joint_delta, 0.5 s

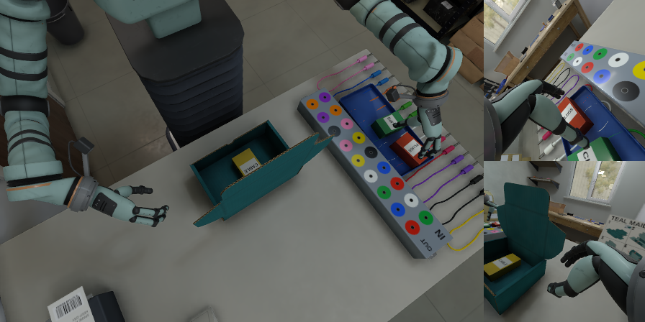R joints 9 36 5 113 94 -80 33, 438 -237 161, 0 60 -80, 96 24 17, 44, tips 13 11 104, 17 67 105, 3 67 105. L joints 33 41 -12 76 59 -76 33, 581 381 79, -1 0 -100, -100 -3 1, 81, tips 13 11 103, 18 -88 105, 3 -89 105. Torso joints 344. Base. Camera 621 -132 697, -30 16 -94, 48 88 0

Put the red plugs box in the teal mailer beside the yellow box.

R499500500501500500500501t500499500i500500500m500500500 L532479495392436567500500t500500500i500499500m500500500 B500500500
